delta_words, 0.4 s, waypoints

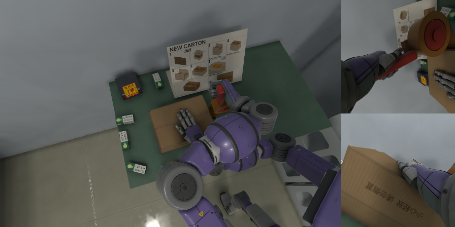R 72 852 228, -25 88 40, -33 -47 82, 30, tips 57 103 74, 27 143 97, 4 154 101, -18 146 96. L 125 612 300, -82 55 16, -22 -4 -97, 0, tips 64 -97 78, 22 -44 79, 5 -42 73, -12 -44 68. Base. Camera 987, 0 94 35, 100 0 0

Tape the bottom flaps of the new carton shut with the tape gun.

R right 1 down 9 near 2 tipnear 2 tipright 1 close 1t500499502i499501500m499495505r500491509 L right 1 up 39 near 1 tipnear 1t501502502i500501496m500499494r500499496 B500501500
